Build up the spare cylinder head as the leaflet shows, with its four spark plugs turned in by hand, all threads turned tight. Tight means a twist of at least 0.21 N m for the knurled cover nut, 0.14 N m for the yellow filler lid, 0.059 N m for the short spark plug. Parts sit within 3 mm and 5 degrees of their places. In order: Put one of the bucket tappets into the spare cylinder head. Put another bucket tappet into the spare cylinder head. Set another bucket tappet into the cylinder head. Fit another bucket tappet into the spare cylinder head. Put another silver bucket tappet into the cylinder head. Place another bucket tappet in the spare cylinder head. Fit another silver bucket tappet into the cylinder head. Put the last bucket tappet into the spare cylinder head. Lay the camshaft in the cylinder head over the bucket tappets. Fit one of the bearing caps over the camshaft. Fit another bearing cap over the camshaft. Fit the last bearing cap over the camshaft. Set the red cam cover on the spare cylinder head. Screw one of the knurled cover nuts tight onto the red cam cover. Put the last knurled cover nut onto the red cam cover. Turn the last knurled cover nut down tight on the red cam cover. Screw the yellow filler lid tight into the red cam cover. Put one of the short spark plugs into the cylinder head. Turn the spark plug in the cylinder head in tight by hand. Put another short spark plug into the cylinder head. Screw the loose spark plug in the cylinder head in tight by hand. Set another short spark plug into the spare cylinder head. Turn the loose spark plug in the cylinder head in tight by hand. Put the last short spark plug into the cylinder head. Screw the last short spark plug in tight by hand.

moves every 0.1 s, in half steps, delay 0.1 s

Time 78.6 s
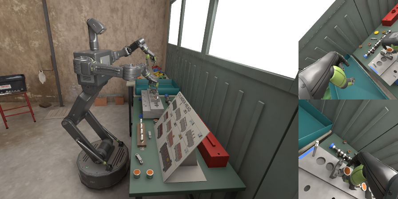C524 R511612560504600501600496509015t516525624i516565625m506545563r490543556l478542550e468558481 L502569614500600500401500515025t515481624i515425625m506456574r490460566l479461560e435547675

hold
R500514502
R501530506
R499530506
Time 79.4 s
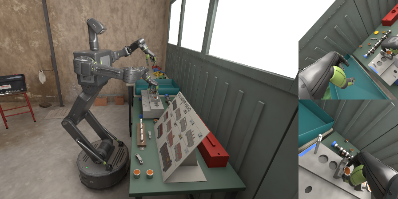C524 R511619561504600500599496509015t516525624i516565625m506545563r490543556l478542550e468563483 L502569614500600500401500515025t515481624i515425625m506456574r490460566l479461560e435547675

hold
hold
Rt501509498i501492498
Rt500501500i500500501
Rt500498500i500502500
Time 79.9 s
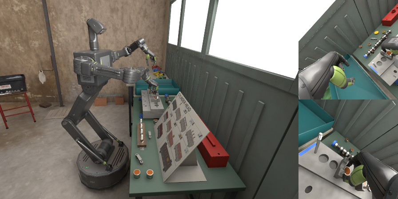C524 R511620561504600500600496509015t516525624i516565626m506545563r490543556l478542550e468563483 L502569614500600500401500515025t515481624i515425625m506456574r490460566l479461560e435547675

Rt500495500i500503500
Rt500489500i500511499m500499503r500499502l500499501
Rt500485499i500515499m500499507r500496504l501498505
Rt499486499i500511499m500499508r500499505l500499504
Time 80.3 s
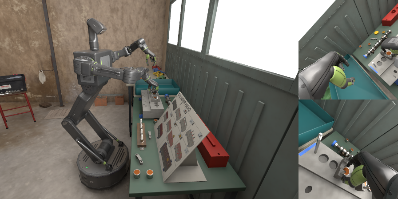C524 R511620561504600500600496509025t516518624i515573626m506544564r490543556l478541551e468563483 L502569614500600500401500515025t515481624i515425625m506456574r490460566l479461560e435547675

Rm500499507r500499503l501498504
Rt499501500m500500505r499501505l501499504
R498498500t500505501l501499504
Rl500500504
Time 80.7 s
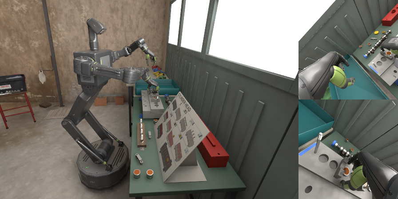C524 R511620561504600500600496509038t515509624i515581625m506543573r490541562l479539557e468563483 L502569614500600500401500515025t515481624i515425625m506456574r490460566l479461560e435547675

Rm500500501r500500502l500500502
R497482494t500503500
R496452487
R495430467498498498500t500501500r500499501e499458467
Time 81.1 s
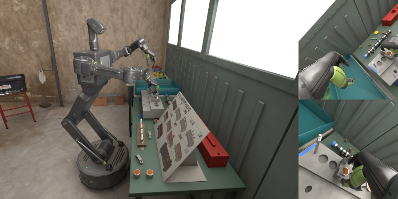C524 R511617560504600501600496509034t515513624i515581625m506543574r490541565l478539559e468563482 L502569614500600500401500515025t515481624i515425625m506456574r490460566l479461560e435547675

R490424440498496500500e492448440
R487428421500496500500
R486436411500496500500
R491444404500496500500
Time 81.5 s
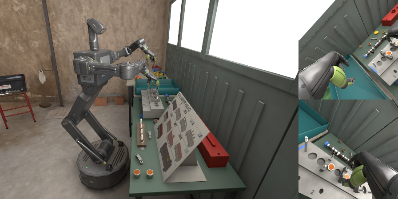C524 R510602547505600500599495511034t515513624i515581625m506543574r490540566l478539560e466553470 L502569614500600500401500515025t515481624i515425625m506456574r490460566l479461560e435547675

R494460400500494502500
R498470397e452482412
R501480395500496500500
R501486391500496500500
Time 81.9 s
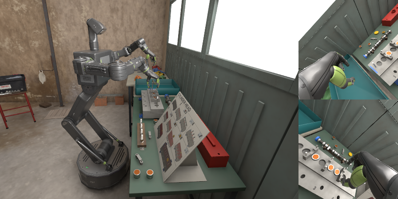C524 R509594525505600500599495515033t515513624i515581625m506543574r490540566l478539560e457549450 L502569614500600500401500515025t515481624i515425625m506456574r490460566l479461560e435548675

R501490391500494502500
R501496393e435500434
R501506393500496500500e434506440
R500526401500494500500e435516448
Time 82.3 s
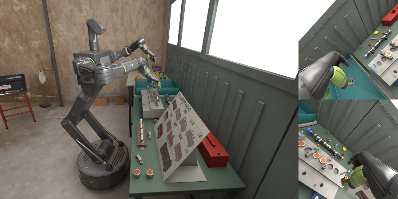C524 R510593501504600500598496518033t515513624i515581625m506543574r490540566l478539560e443549434 L502569614500600500401500515025t515481624i515425625m506456574r490460566l479461560e435548675

R498550411500494500500
R494578428500494500500
R493588451
R490596468500496500500
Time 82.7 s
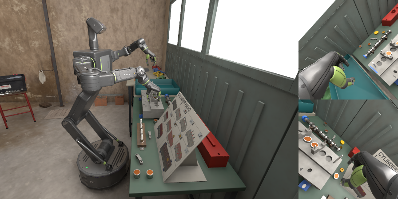C524 R509606484504600501597496523033t515513624i515581625m506543574r490540566l478539560e430554424 L502569613500600500401500515025t515481624i515425625m506456574r490460566l479461560e434547675

R491600479500496500500
R492586485500496500500e492530499
R493564489e496518499
R495534493
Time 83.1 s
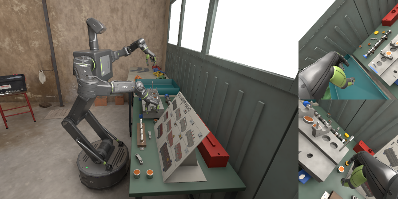C524 R508626479504600500597496526033t515513624i515581625m506543574r490540566l478539560e426563423 L502569614500600500401500515025t515481624i515425625m506456574r490460566l479461560e434547675

R496512497
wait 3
R498498500
hold
R498498502
hold
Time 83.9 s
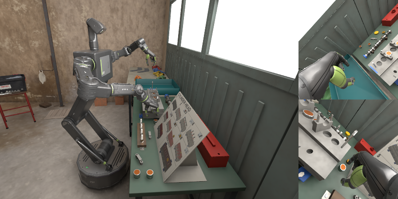C524 R508629479504600500597496526033t515513624i515581625m506543574r490540566l478539560e426564423 L502569614500600500401500515025t515481624i515425625m506456574r490460566l479461560e435547675

hold
hold
R507512505500498498500
R517524510
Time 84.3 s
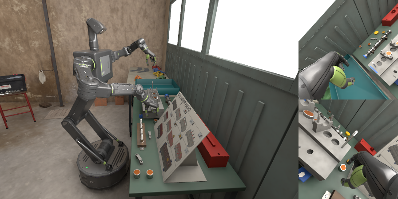C524 R508629479504600500597496526033t515513624i515581625m506543574r490540566l478539560e426564423 L502569614500600500401500515025t515481624i515425625m506456574r490460566l479461560e435547675

R521528509
R522524505
R518520503
R514516502
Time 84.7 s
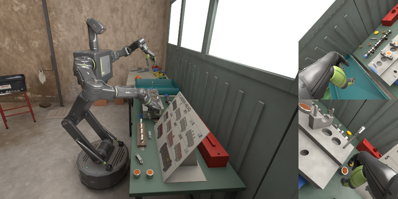C524 R513636481504600501596496527033t515513624i515581625m506543574r490540566l478539560e430567426 L502569614500600500401500515025t515481624i515425625m506456574r490460566l479461560e435547675

R508508501
hold
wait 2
R496502499t500505500i500495501
R496508497
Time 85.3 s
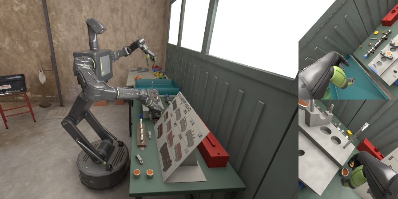C524 R515637481504600501596496527033t515513624i515581625m506543574r490540566l478539560e432569427 L502569614500600500401500515025t515481624i515425625m506456574r490460566l479461560e434547675

R496514497
R498518500t500504500i500495500
R498512500t500504500i500494500
Ri500494500
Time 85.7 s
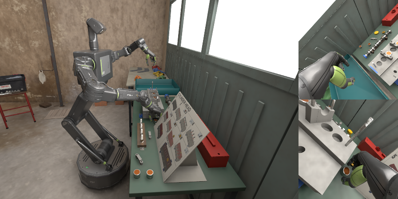C524 R514641481504600501596496527026t515518625i515576626m506543574r490540566l478539560e432570428 L502569614500600500401500515025t515481624i515425625m506456574r490460566l479461560e434547675

Rt500504500i500494500
R498496500t500504500i500494500
Rt500505500i500494500
Rt500505500i500493500
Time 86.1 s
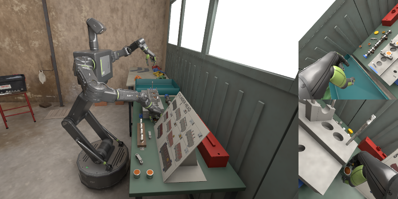C524 R514641481504600501596496527018t515523625i516568626m506543574r490540566l478539560e432570428 L502569614500600500401500515025t515481624i515425625m506456574r490460566l479461560e434547675

Rt500503499i500495498
R498494500t500510498i501489497m500500498r500500498l501500498
R494482499t501516495i502484494m500500497r500500497
R490466499t501519495i502483495l501500497
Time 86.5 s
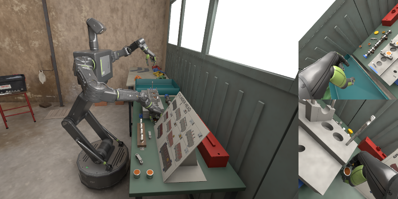C524 R514641481504600500596496527016t515523625i515565625m506543574r490540566l479539559e432570428 L502569614500600500401500515025t515481624i515425625m506456574r490460566l479461560e434547675

R480460495t502519495m500500497r500500497
R473462492i503483495m500500497r500500497l501501497
R469466490m500500497
R474464486m500500497r500500497l500500498
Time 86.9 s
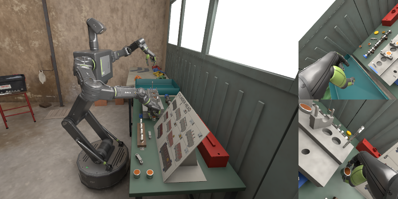C524 R512635480505600501596495526014t515525624i515565625m506544570r490540562l479539556e429567425 L502569614500600500401500515025t515481624i515425625m506456574r490460566l479461560e434547675

R484450498m500500497l500500498e491470491
R496430514502504502500m500500497r500501497l500500498
R505412525502506502500
R506398529500506500500m500500497r500501498l500501498
